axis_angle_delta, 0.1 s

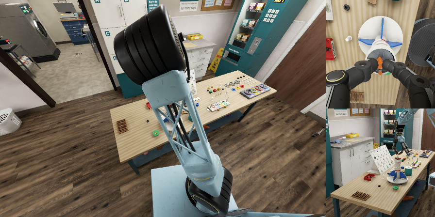R 634 6 304, 0 0 -100, -94 -33 0, 5, tips 0 -16 175, 30 95 176, 0 12 178, -30 108 170. Base. Camera 19 192 877, 67 -10 -74, -14 -99 0

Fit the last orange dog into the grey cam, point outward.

position: -0.2 -0.1 -0.7; rotation: 0.43 -0.91 0.00 1.8; gripper: 0.0; thumb: 0.0 0.6 -0.2; index: 0.0 0.0 0.0; middle: 0.0 -1.1 -0.5; ring: 0.0 0.0 -0.1
base: 0.0 0.0 0.0
